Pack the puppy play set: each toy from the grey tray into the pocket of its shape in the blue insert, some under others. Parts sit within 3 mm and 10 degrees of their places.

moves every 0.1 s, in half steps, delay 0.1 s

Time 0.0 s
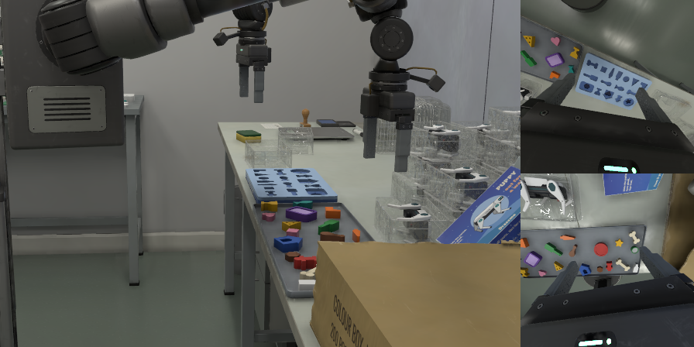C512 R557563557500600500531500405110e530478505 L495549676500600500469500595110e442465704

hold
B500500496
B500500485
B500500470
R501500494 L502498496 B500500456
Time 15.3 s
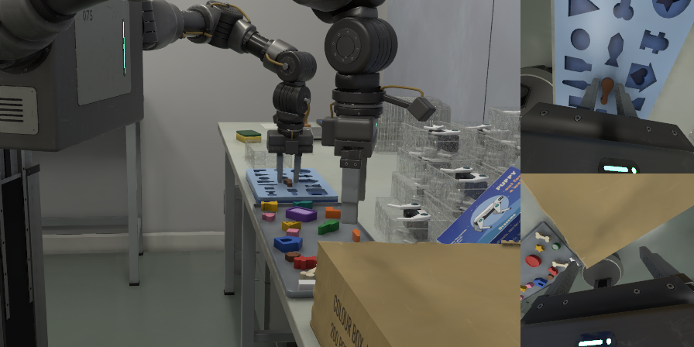C512 R534563481500600500479500402110e484478449 L519603692498599515599500510026e474506708

hold
hold
hold
L501490494485500498500
L501480490469500496500
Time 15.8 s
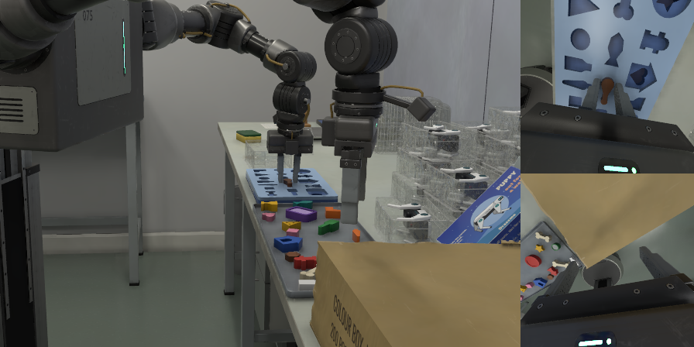C512 R534563481500600500479500402110e484478449 L519603692499599511599500510027e473506708

L500472488473500495500
L498472485489502498504
L499480461498506501500
L500490433501510502500
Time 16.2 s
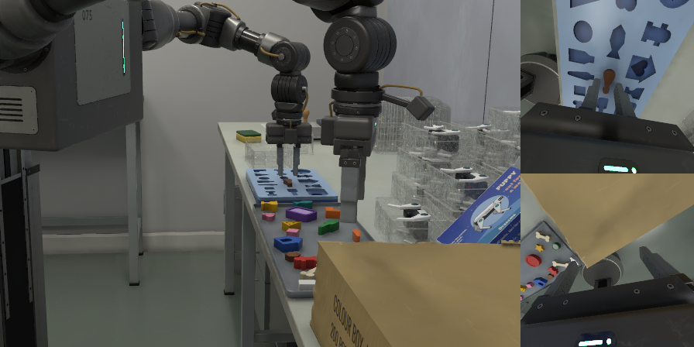C512 R534562481500600500479500402110e484478449 L519598688500600500600500509031e468506710

L501496400500516500500
L498498378500518500500e565486468
L497500367500520500500e583484455
L498500362500520500500e596482442
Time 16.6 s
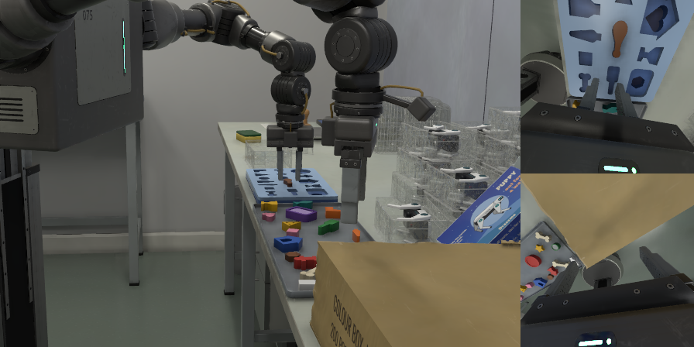C512 R534563481500600500479500402110e484478449 L519597665501600500600499497031e481503704

L497500360498520501500
L498498359498520501500
L498498359498520501500
L498500362500520500500e601490391
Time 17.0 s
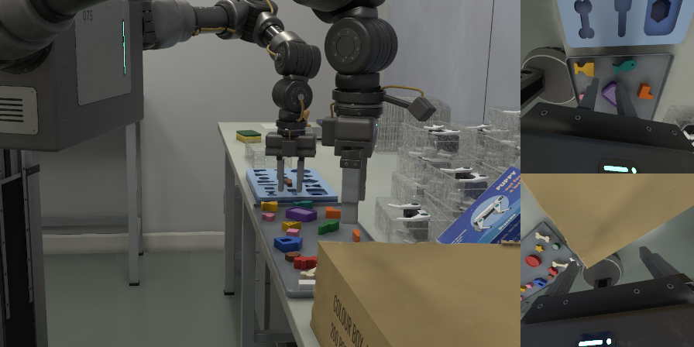C512 R534563481500600500479500402110e484478449 L519597636500600500598500483031e502501688

L498500362500520500500
L498498362498522501500
L497498357498522501500
L498498359500520500500
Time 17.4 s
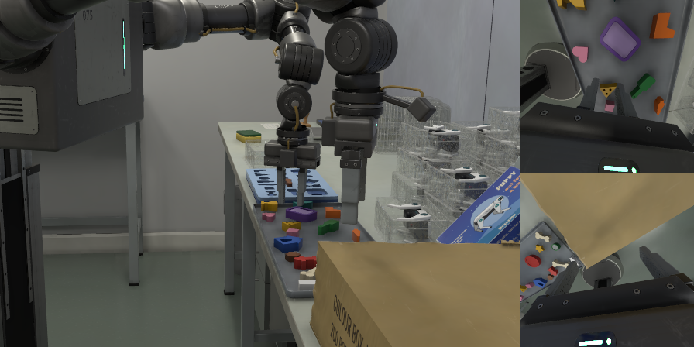C512 R534563481500600500479500402110e484478449 L519597608500600500595500468031e519501662

L497500360500520500500e551500359
L498500362499520498500e537496361
L498498366499520498500e524500366
L498498373498520501500e512502374
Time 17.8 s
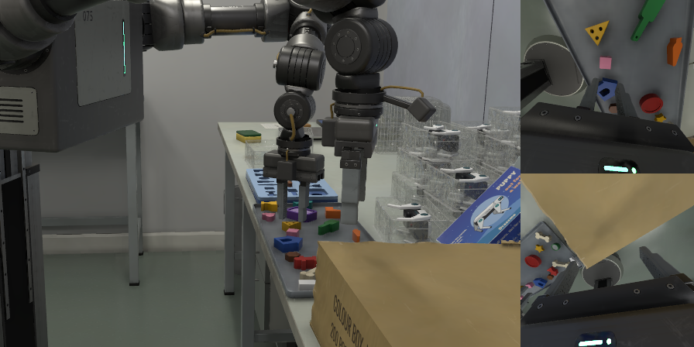C512 R534563481500600500479500402110e484478449 L518597580501600500589500455031e528501633

L499502397498516501500
L500506425500510500500
L499508458499506498500
L500510481
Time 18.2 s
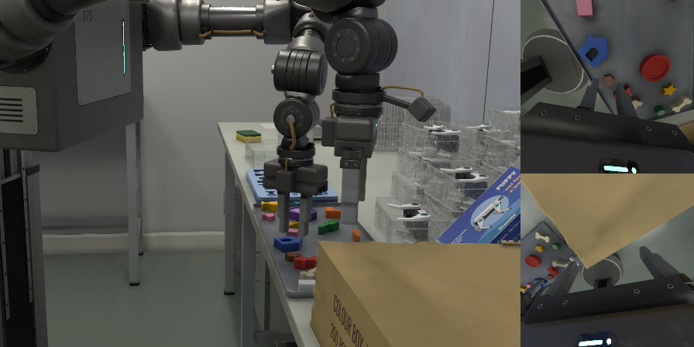C512 R534563481500600500479500402110e484478449 L518598564500600500585500448031e528502618

L500508496
L500506500
L500504500
hold
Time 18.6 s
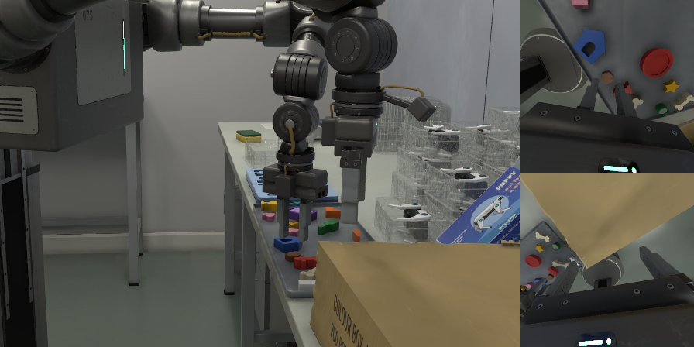C512 R534563481500600500479500402110e484478449 L518600562500600500585499447031e528503616

hold
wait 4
L500508500500498500500
L498518501500496500500
L498526501
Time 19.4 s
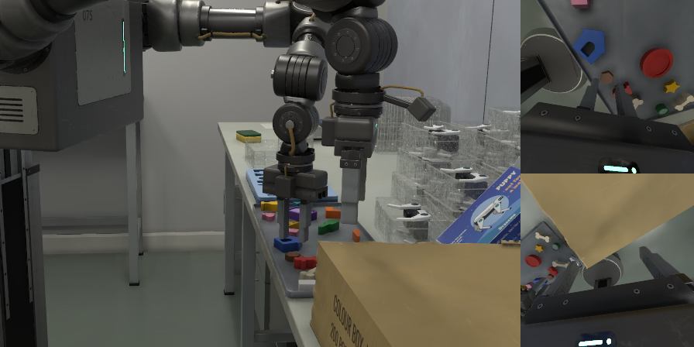C512 R534563481500600500479500402110e484478449 L518601562501600500586499448031e528505616

L500528500500498500500
L500524500500498500500
L500520500
L501512502
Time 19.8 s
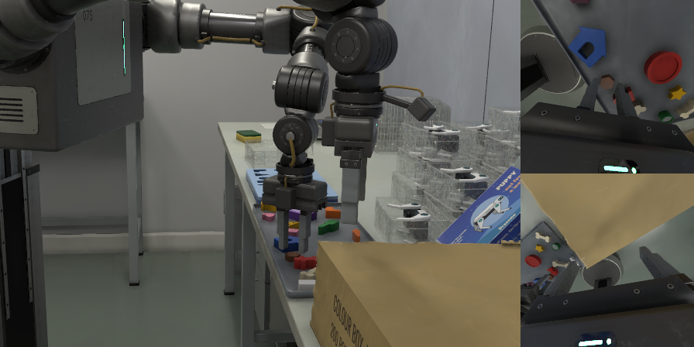C512 R534563481500600500479500402110e484478449 L518606562500600500586500450031e528509615

L501506502500500500469
hold
hold
hold
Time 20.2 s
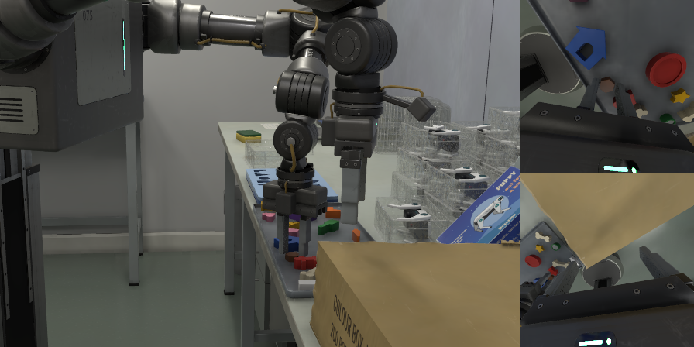C512 R534563481500600500479500402110e484478449 L518607563500600500586500450031e528509615

hold
hold
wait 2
L500498500
L500492500
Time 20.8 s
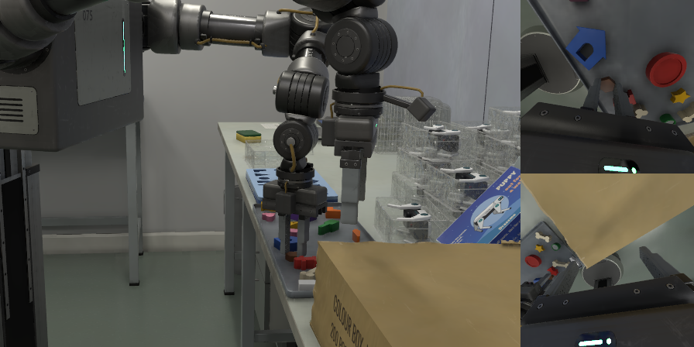C512 R534563481500600500479500402110e484478449 L518607563500600500586500450024e528509615

L498486501
L498474501
L500466504
L503462517500502500500
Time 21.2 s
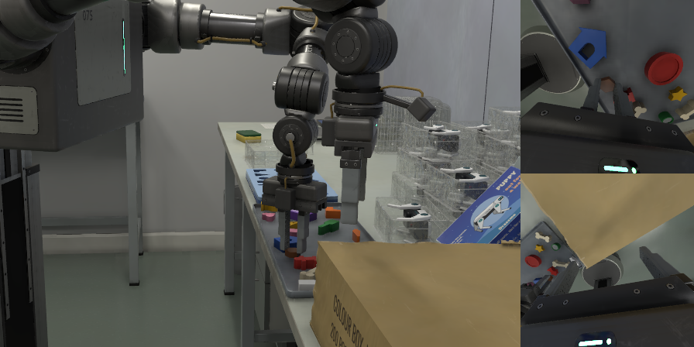C512 R534563481500600500479500402110e484478449 L518603563500600500586499450024e528506616

L505464535500504500500
L509474563500506500500e500468564
L513484589500508500500
L518494611501512502500
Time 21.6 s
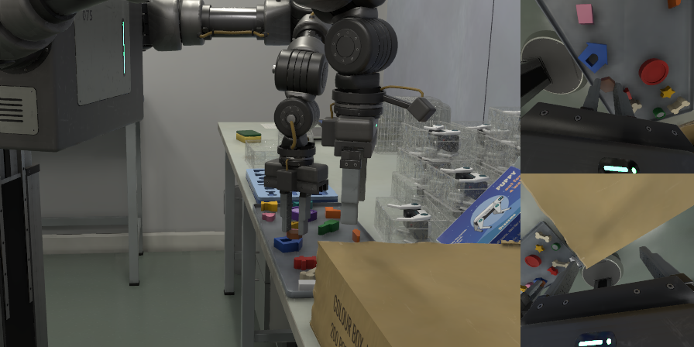C512 R534563481500600500479500402110e484478449 L519597569501600500585499447024e528501623

L523498625501514502500
L523500634500514500500
L522500635500514500500e460492634
L521500638500514500500e449490629
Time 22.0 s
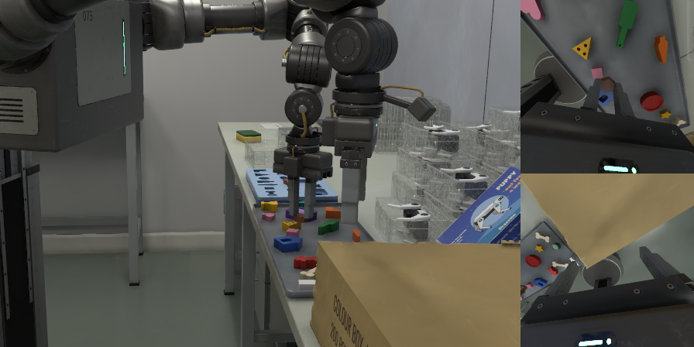C512 R534563481500600500479500402110e484478449 L524597597500600499579499439024e522499655

L523500637500514500500e441494620
L523502637502514499500e436498612
L524500639502514499500e430500603
L523500637502514499500e428500593
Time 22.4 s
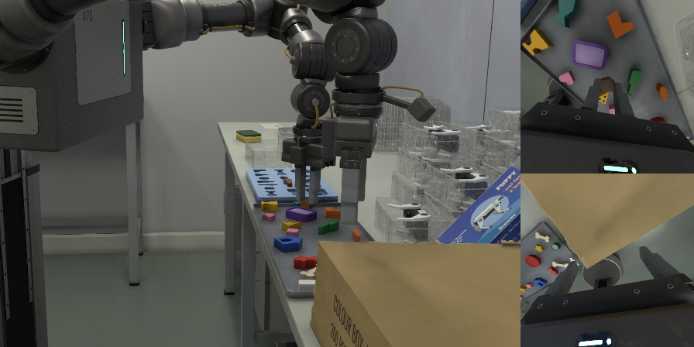C512 R534563481500600500479500402110e484478449 L528597625500600499573499431024e509498679

L523500637500514500500e428500584
L523500634500514500500
L523500630502512499500
L518506614502512499500e448520545
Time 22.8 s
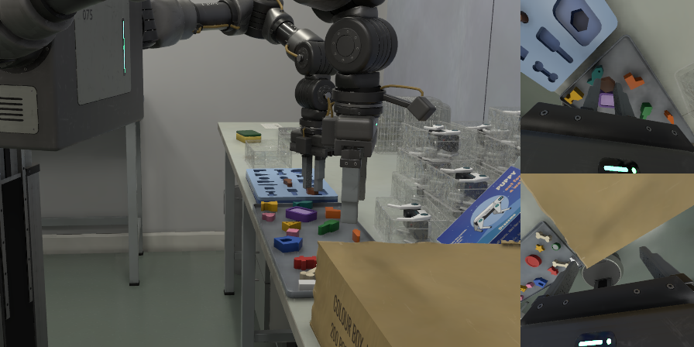C512 R534563481500600500479500402110e484477449 L533597653500600499566499425024e495499694

L517510594502510499500e463518531
L511516566502508499500e477514519
L508520542e489514509
L503524519e498514501
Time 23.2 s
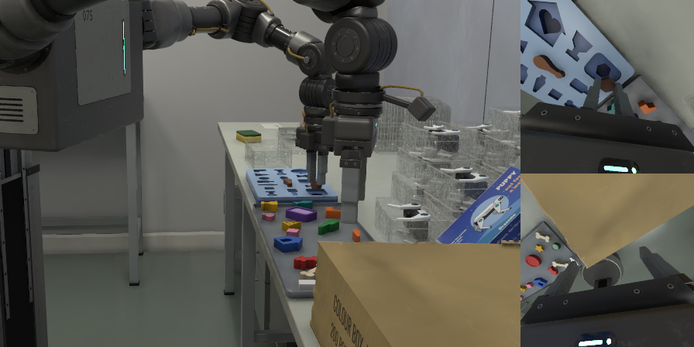C512 R534563481500600500479500402110e484478449 L536599671500600499561499421024e489503699

L502520506e502510499
L501514502e503504498
L500508500
hold
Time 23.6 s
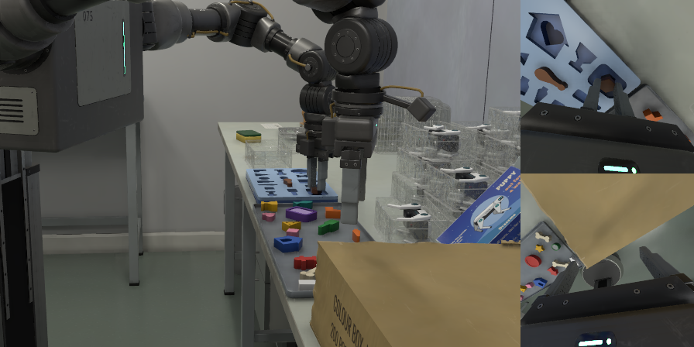C512 R534563481500600500479500402110e484478449 L536603673500600500561500421024e490504698

hold
hold
L500500500
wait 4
L500500500
L501502502
L501504502
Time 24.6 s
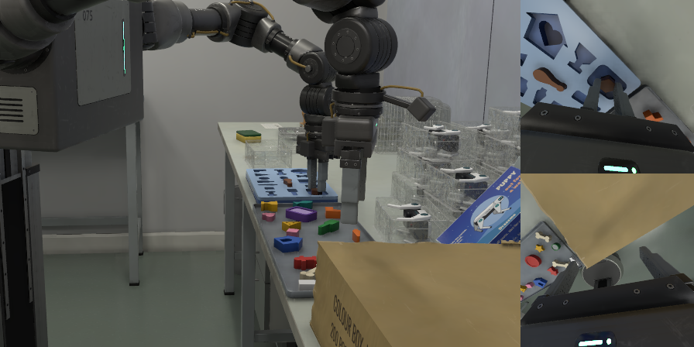C512 R534563481500600500479500402110e484478449 L537604672501600500561500421024e490504698

L500506500
L499506498
L500506500
L500506500
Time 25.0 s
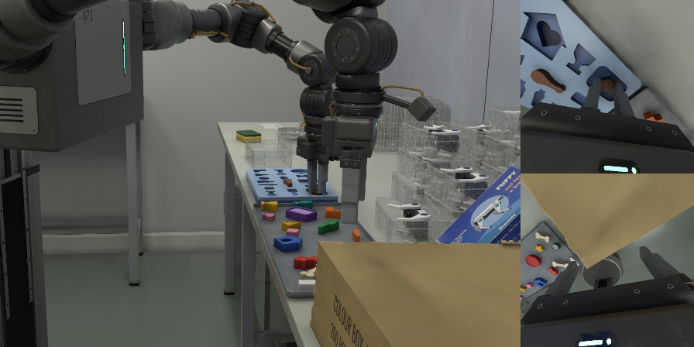C512 R534563481500600500479500402110e484478449 L537605672500600500561500421024e490505698

L500506500
L500506500
L500506500500500500510
L500502500500500500506
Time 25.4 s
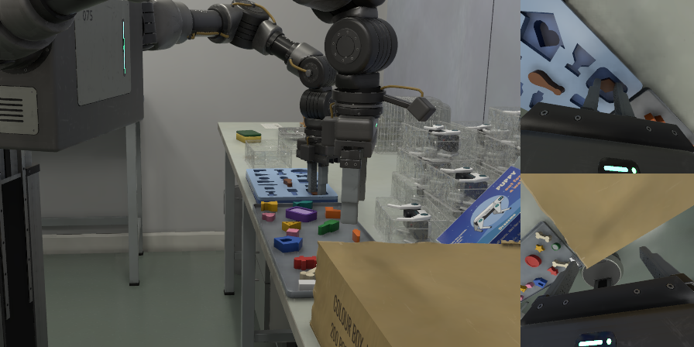C512 R534563481500600500479500402110e484478449 L537606672500600500561500421024e491505698

hold
hold
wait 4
L500486500
L499472498
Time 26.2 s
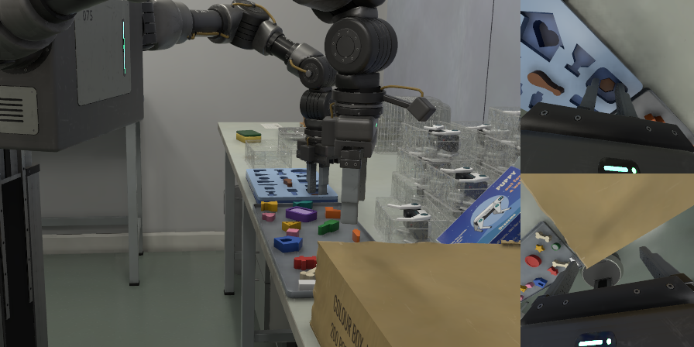C512 R534563481500600500479500402110e484478449 L537606673500600500561500421030e490505698

L500460493
L499458484500498500500
L501470457500494500500
L503486427501492502500
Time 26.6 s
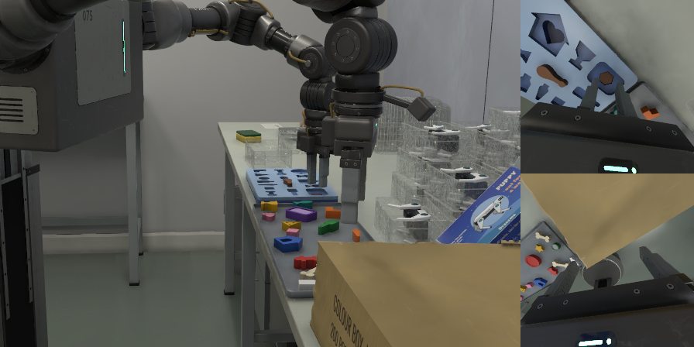C512 R534563481500600500479500402110e484478449 L537598670501600500562499421030e490502698

L506498394501488502500e559490451
L508500370500484500500e571490436
L506500356498482501500
L505498355498482501500
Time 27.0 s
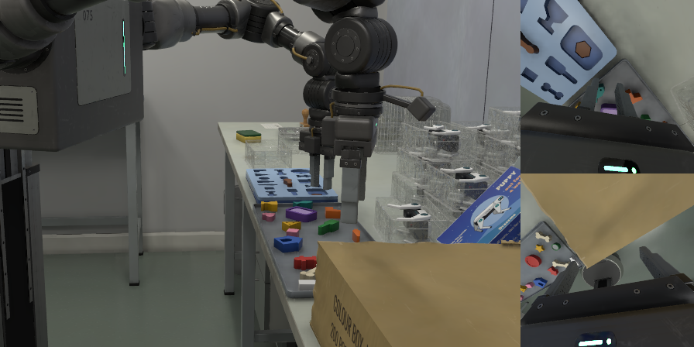C512 R534563481500600500479500402110e484477449 L538598648501600500569500427030e503501686

L506500356500482500500
L507500365500482500500e567500401
L504502384498484501500
L502502413500488500500
